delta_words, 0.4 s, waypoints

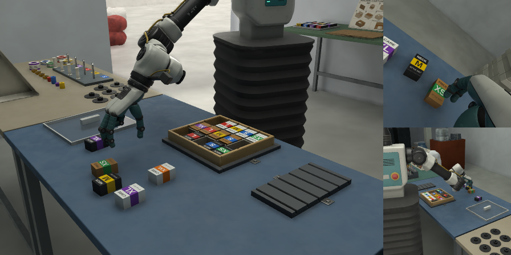R -186 418 963, 0 100 0, -82 1 -57, 71, tips 15 4 124, 24 89 125, 7 90 125, -10 40 66, -21 39 59. Base. Camera 499, -1 38 93, 100 2 0

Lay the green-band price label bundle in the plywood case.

R left 53 down 8 near 50 tipaway 0 close 1t500500500i500500500l500500500 B500500500
